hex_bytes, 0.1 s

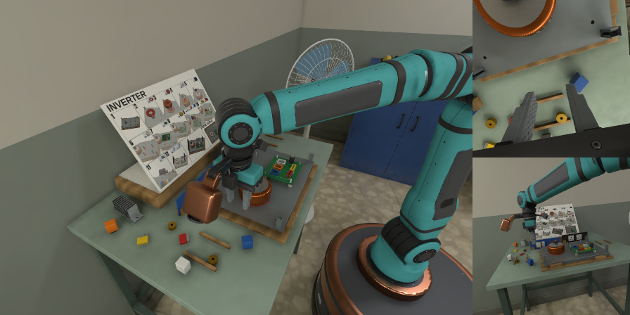R 0 441 430, 1 100 1, 84 0 -54, 37. Base. Camera 1385, -1 58 82, 100 1 0

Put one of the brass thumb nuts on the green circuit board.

6CA7F189A803803818A91800800800
